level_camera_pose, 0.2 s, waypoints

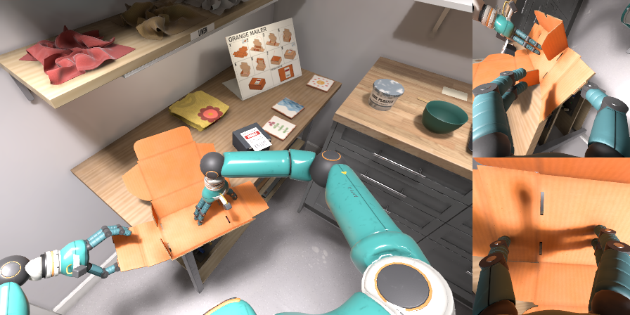R -54 765 433, 0 100 1, -81 1 -59, 126, tips 0 -75 146, 12 74 146, -12 74 147. L -304 703 269, 77 48 42, -9 73 -68, 79, tips 0 49 146, 12 -47 147, -12 -46 147. Base. Camera 1582, 1 76 65, 100 -2 0
R486691358500600501419501441126t500500500i500500500m500500500 L424676317577548542491573432079t500500500i500500500m500500500 B500500500

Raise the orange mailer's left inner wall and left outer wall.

R487693358502600502419502441126t500501500i500498501m500499501 L429668319574554540480575437081t500503500i500501500m500501500 B500501500
